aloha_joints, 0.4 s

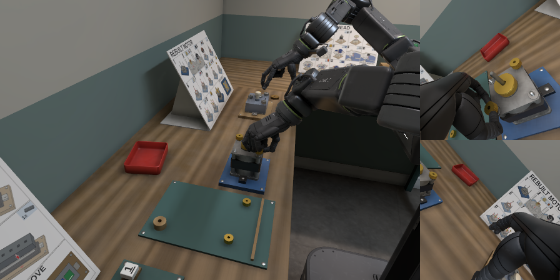R joints 132 47 -115 129 80 -65 74, 452 -118 173, 0 0 -100, 98 18 0, 81, tips 13 -11 103, 20 88 105, 6 90 105, -8 34 56, -18 33 50. L joints 124 46 -124 129 65 -74 101, 474 173 95, 0 1 -100, -97 -26 0, 7, tips 15 -25 90, 15 -51 92, 6 -38 53, -9 -36 47, -18 -35 43. Torso joints 639. Base. Camera 438 774 482, 23 -83 -51, -96 -27 2
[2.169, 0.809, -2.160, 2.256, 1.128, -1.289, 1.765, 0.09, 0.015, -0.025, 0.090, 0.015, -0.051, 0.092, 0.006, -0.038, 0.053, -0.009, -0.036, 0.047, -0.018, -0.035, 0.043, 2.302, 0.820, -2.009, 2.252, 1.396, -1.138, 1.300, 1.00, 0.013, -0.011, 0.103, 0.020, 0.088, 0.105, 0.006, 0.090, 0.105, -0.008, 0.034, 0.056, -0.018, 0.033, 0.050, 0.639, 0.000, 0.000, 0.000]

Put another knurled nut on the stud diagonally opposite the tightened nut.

[2.160, 0.807, -2.163, 2.256, 1.117, -1.287, 1.772, 0.11, 0.015, -0.023, 0.091, 0.015, -0.053, 0.092, 0.006, -0.038, 0.053, -0.009, -0.036, 0.047, -0.018, -0.035, 0.043, 2.302, 0.820, -2.009, 2.251, 1.396, -1.138, 1.299, 1.00, 0.013, -0.011, 0.103, 0.020, 0.089, 0.104, 0.006, 0.090, 0.105, -0.008, 0.034, 0.056, -0.018, 0.033, 0.049, 0.639, 0.000, 0.000, 0.000]
